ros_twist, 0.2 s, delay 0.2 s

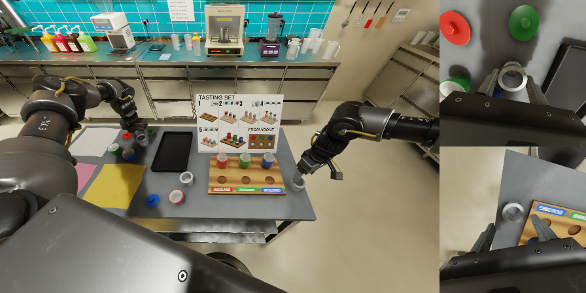R 546 -183 107, 0 0 -100, -71 70 0, 76. L 530 628 57, 0 -1 -100, 28 -96 1, 57. Base. Head 20 49. Camera 124 27 653, 62 23 -75, 34 -94 0

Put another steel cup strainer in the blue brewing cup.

right_twist: {linear: {x: 0.003, y: 0.003, z: -0.016}, angular: {x: 0.00, y: 0.00, z: 0.00}}
right_gripper: {position: 0.076}
left_twist: {linear: {x: -0.002, y: -0.028, z: 0.127}, angular: {x: 0.00, y: 0.00, z: 0.00}}
left_gripper: {position: 0.053}
cmd_vel: {linear: {x: 0.000, y: 0.000}, angular: {z: 0.00}}
head: {pan: 0.00, tilt: 0.00}
